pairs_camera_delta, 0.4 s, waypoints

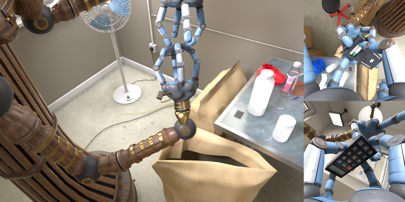R 84 -177 797, -13 -99 -10, 99 -13 -2, 55, tips 0 -39 177, 58 1 178, 0 36 179, -96 1 180. L 94 -202 761, -2 95 32, -100 -1 -4, 51, tips 0 36 180, 146 0 157, 0 -35 179, -143 0 160. Camera 933, -11 -71 -69

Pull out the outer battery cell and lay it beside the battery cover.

R: position x=-1 y=-2 z=+0 rotation rx=-0.2 ry=+0.1 rz=+0.1 grip=-15 thumb thumb_x=-1 thumb_y=+27 thumb_z=-13 index index_x=-45 index_y=+2 index_z=-18 middle middle_x=+2 middle_y=-44 middle_z=-27 ring ring_x=+53 ring_y=+3 ring_z=-2 | L: position x=+2 y=+2 z=+0 rotation rx=+0.0 ry=+0.0 rz=-0.3 grip=-3 thumb thumb_x=+0 thumb_y=-3 thumb_z=-1 index index_x=+0 index_y=+0 index_z=+0 middle middle_x=+0 middle_y=+3 middle_z=+0 ring ring_x=-4 ring_y=+0 ring_z=-4
